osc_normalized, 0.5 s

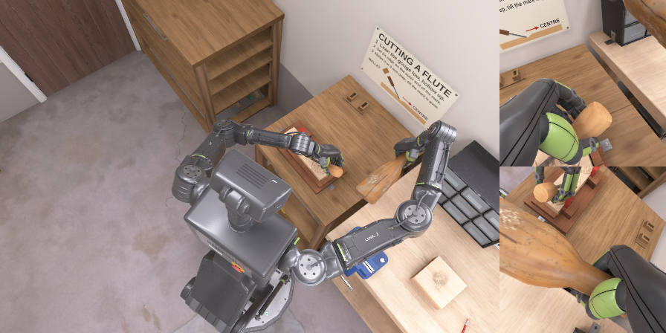R 576 -309 1088, -18 -36 -91, 23 89 -40, 0, tips 13 46 121, 21 46 124, 4 46 123, -12 47 122, -27 47 108. L 470 -104 985, -13 -41 -90, -93 36 -3, 32, tips 17 -22 124, 21 -69 126, 4 -68 126, -13 -63 121, -27 -64 109. Base. Camera -173 -203 2278, 33 26 -91, 59 -81 -2

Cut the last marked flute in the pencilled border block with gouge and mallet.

[0.000, 0.000, 0.000, 0.000, 0.000, 0.000, 1.00, 0.000, 0.000, 0.000, 0.000, 0.000, 0.000, 0.000, 0.000, 0.000, 0.000, 0.000, 0.000, 0.000, 0.000, 0.000, 0.006, 0.009, -0.021, 0.000, 0.000, 0.000, 0.64, -0.009, 0.002, 0.001, 0.000, 0.000, 0.000, 0.000, 0.000, 0.000, 0.000, 0.000, 0.000, 0.000, 0.000, 0.000, 0.000, 0.000, 0.000]
